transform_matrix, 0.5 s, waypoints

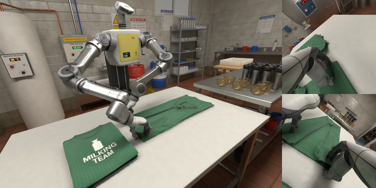R 588 -339 837, 1 5 -100, 20 98 6, 43, tips 14 21 134, 25 80 135, 6 81 135, -11 79 131. L 408 -301 837, 1 3 -100, 20 98 3, 44, tips 14 -20 134, 25 -81 135, 7 -80 135, -11 -79 131. Base. Camera 1027 -695 1308, -70 61 -37, 67 74 -7
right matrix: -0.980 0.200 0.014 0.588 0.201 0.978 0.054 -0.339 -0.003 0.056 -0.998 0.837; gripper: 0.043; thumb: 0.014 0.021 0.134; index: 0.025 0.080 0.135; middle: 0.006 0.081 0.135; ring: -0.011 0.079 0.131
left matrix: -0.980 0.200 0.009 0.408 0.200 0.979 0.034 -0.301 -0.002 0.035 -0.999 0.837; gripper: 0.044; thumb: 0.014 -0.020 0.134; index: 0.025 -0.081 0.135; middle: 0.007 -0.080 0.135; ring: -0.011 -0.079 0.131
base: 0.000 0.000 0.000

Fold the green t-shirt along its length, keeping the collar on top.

right matrix: -0.980 0.199 0.016 0.588 0.200 0.977 0.072 -0.334 -0.001 0.074 -0.997 0.833; gripper: 0.012; thumb: 0.016 0.042 0.130; index: 0.024 0.067 0.134; middle: 0.006 0.072 0.134; ring: -0.011 0.071 0.131
left matrix: -0.980 0.201 0.006 0.409 0.201 0.979 0.027 -0.296 0.000 0.027 -1.000 0.834; gripper: 0.020; thumb: 0.015 -0.039 0.131; index: 0.024 -0.071 0.134; middle: 0.007 -0.074 0.134; ring: -0.011 -0.074 0.131
